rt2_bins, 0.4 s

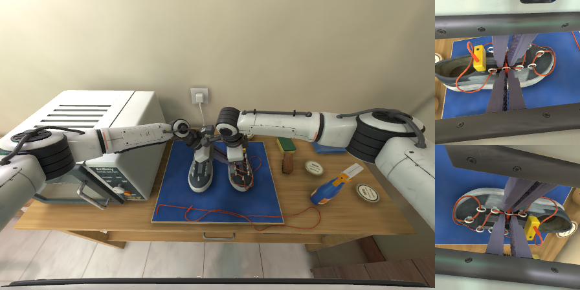R 514 -86 100, 21 -22 -95, 98 4 20, 11. L 516 -52 87, 2 -70 -72, -100 0 -3, 5. Base. Head 0 49. Camera 148 0 609, 66 0 -75, 0 -100 0

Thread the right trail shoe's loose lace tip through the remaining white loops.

0 126 129 149 131 128 127 219 129 138 128 142 128 128 255 128 128 128 128 128
